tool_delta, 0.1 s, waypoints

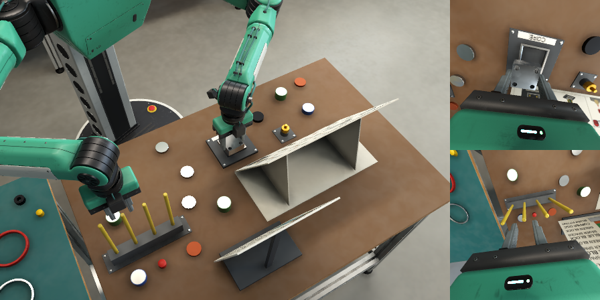R -235 827 392, 0 100 0, 88 0 48, 32. L 25 1008 710, 0 100 -1, 86 1 51, 55. Camera 1080, 0 83 56, 100 0 0

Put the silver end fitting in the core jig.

R500500500501500500500 L499507504500500499481
